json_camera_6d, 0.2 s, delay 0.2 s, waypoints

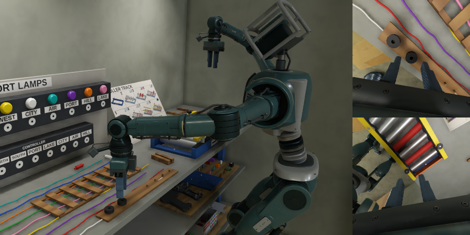R 185 -266 1580, -3 96 27, -56 -24 79, 32. L -171 227 970, -4 96 27, 2 -27 96, 44. Base. Camera 1365, 4 -96 -27
{"right": {"position": [0.185, -0.266, 1.580], "rotation": [-0.828, 0.125, -0.547, -0.560, -0.243, 0.792], "gripper": 0.032}, "left": {"position": [-0.171, 0.227, 0.970], "rotation": [-0.999, -0.040, 0.009, 0.020, -0.267, 0.963], "gripper": 0.044}, "base": [0.000, 0.000, 0.000]}

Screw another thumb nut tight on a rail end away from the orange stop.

{"right": {"position": [0.184, -0.266, 1.579], "rotation": [-0.827, 0.119, -0.550, -0.561, -0.242, 0.792], "gripper": 0.032}, "left": {"position": [-0.173, 0.257, 0.979], "rotation": [-0.999, -0.042, 0.012, 0.023, -0.266, 0.964], "gripper": 0.044}, "base": [0.000, 0.000, -0.001]}
